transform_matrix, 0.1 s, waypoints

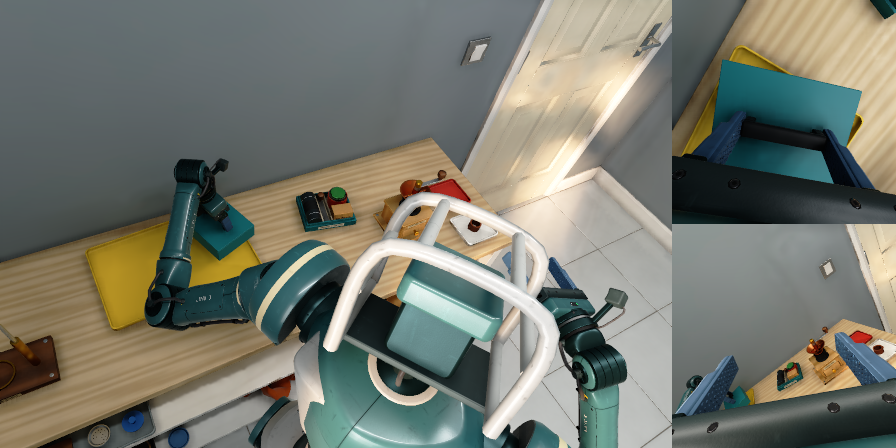R 399 -45 437, 55 83 -7, 77 -53 -36, 110. L 182 630 120, 24 1 -97, 1 -100 -1, 84. Base. Camera -256 -33 1129, 51 34 -79, 67 -73 12
right matrix: 0.334 0.768 0.546 0.399 -0.141 -0.532 0.835 -0.045 0.932 -0.356 -0.070 0.437; gripper: 0.110
left matrix: 0.970 0.006 0.241 0.182 0.004 -1.000 0.010 0.630 0.242 -0.009 -0.970 0.120; gripper: 0.084
base: 0.000 0.000 0.000

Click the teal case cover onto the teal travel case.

right matrix: 0.334 0.769 0.546 0.399 -0.140 -0.532 0.835 -0.046 0.932 -0.356 -0.070 0.436
left matrix: 0.925 0.298 0.235 0.272 0.287 -0.954 0.082 0.594 0.249 -0.009 -0.968 0.141; gripper: 0.074
